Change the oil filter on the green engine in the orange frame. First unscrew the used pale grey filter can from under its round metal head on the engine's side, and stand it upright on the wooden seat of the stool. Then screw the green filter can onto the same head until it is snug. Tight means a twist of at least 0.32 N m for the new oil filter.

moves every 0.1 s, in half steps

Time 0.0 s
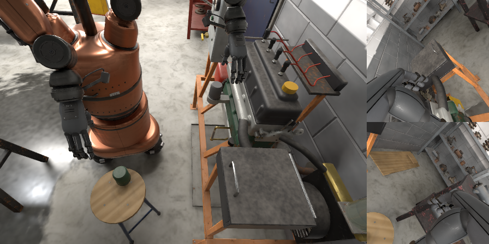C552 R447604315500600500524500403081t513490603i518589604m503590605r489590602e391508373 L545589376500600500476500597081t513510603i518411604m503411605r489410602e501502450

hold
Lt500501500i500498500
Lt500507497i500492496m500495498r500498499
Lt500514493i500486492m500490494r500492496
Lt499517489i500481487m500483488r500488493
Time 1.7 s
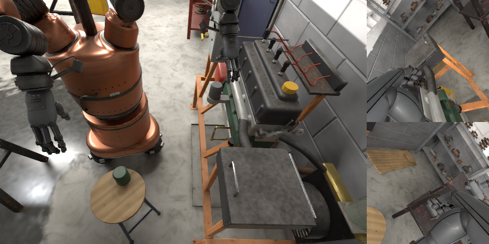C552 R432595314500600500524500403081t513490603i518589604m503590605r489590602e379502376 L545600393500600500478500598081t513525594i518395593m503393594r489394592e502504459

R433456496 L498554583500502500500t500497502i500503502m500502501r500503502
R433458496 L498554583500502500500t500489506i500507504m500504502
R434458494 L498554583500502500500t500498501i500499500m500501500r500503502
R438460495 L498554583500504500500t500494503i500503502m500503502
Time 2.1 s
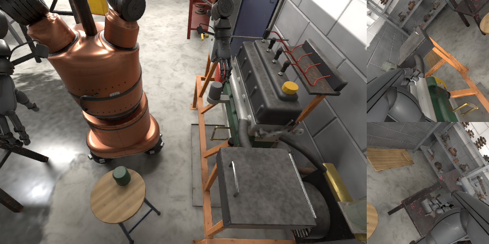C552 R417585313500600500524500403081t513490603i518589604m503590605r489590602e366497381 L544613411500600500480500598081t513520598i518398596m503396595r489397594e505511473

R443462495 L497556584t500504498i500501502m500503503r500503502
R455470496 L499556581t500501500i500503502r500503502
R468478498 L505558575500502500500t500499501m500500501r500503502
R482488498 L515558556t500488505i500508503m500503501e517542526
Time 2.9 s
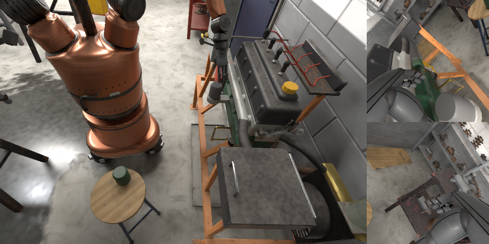C552 R408579312500600500524500403081t513490603i518589604m503590605r489590602e357494387 L551635431500600500482500598081t513513601i517405600m503402600r490402597e511530487

Lt500492503i500506503m500504502e504504498
Lt500506498i500497499m500500501
Lt500506498
Li500497499r500501500
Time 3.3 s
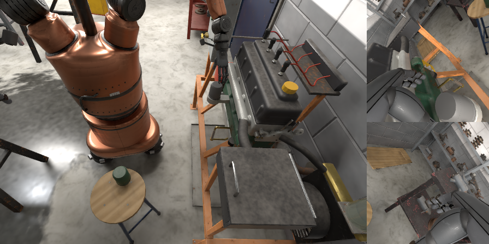C552 R408579312500600500524500403081t513490603i518589604m503590605r489590602e357494387 L551635431500600500482500598081t513516600i517404600m503403601r490402597e511530487

L501506498i500499500
L504516498t501500500i500501501m500501501r500501501
L508530498t500499501r500501501
L511542498t500498501i500503502
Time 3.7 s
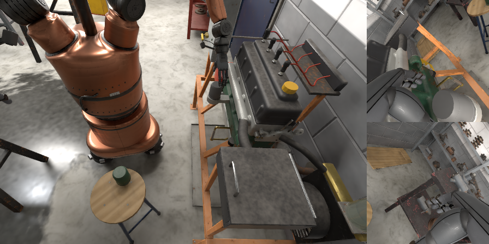C552 R408579312500600500524500403081t513490603i518589604m503590605r489590602e357494387 L553640430500600500482500598081t513518600i517404601m503404602r490403598e513534487

L509548497t500496501i500504501m500501500r500504502
L507546497t500486504i500509503m500505501r500506503
L503540499t500490504i500506503m500511503r500511503
L500532500t500494503i500505502m500507502r500504502
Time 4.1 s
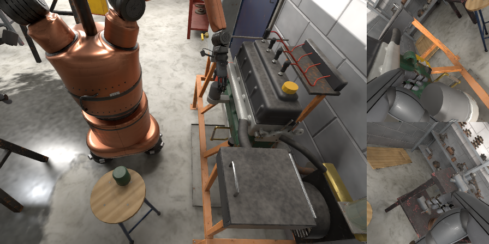C552 R408579312500600500524500403081t513490603i518589604m503590605r489590602e357494387 L554649430500600500482500598081t513507603i517411604m503411604r490412601e517543487

L500518500t500496501m500501501r500502501
Lt500504499i500503501m500508501r500507500
Lt500495500i500513501m500514501r500513500
Lt500491501i500515501m500514501r500512500
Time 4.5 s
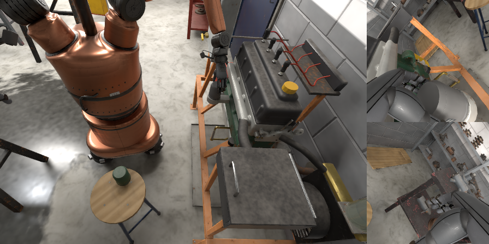C552 R408579312500600500524500403081t513490603i518589604m503590605r489590602e357494387 L554651430500600500482500598076t513507604i517417605m503419605r490419602e518545487

L500500500t500485501m500512500r500512500
Lt500487500i500497500m500499500r500512500
Lt500489500r500512500
Lt500491500i500507500m500504500r499500500
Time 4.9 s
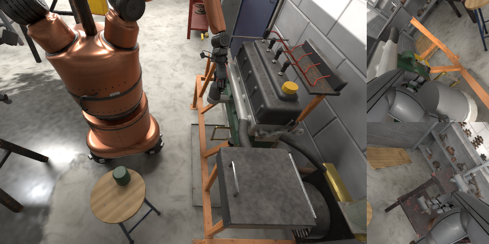C552 R408579312500600500524500403081t513490603i518589604m503590605r489590602e357494387 L554651430500600500482500598059t513493605i517421606m503422605r489432602e518545487

Lt501476497i500519499m500512499r500499500
Lt503461490i500527497m500516498r500501500
Lt503460489i499526497m500515498r501504500
Lt503459487i499527496m501517497r501506499
Lr500506499
Lr500506499
hold
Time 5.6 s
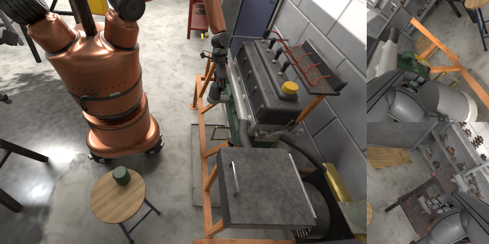C552 R408579312500600500524500403081t513490603i518589604m503590605r489590602e357494387 L554651430500600500482500598055t513492605i518424605m503424605r489433602e518545487

L499498502500494500500
L499498502500484500500
L499500502500472500500
L499498502498458499500
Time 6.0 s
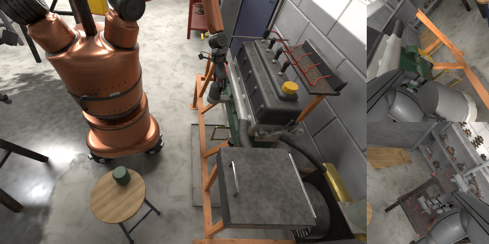C552 R408579312500600500524500403081t513490603i518589604m503590605r489590602e357494387 L553651429500600500468500595055t507492604i519426605m505424605r489432602e517545488

L502498501498440499500t509459488
L503498502500420500500t513458488m498517498
L502498501500410500500t516458488
L501498503501410498500
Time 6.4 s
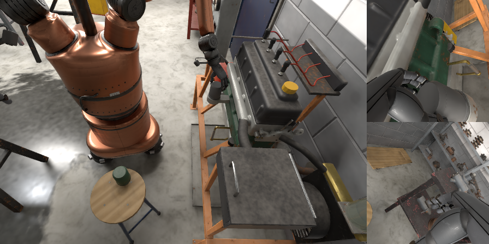C552 R408579312500600500524500403081t513490603i518589604m503590605r489590602e357494387 L554651429500600500421500562055t513493605i519425605m503425605r489434602e514548493

L496500502502412501500r501502500e513520492
L494500498500412500500r501497500e529514464
L495498497498410499500
R500500500 L496498495498412499500t502459487i499528496r501499500e530540462
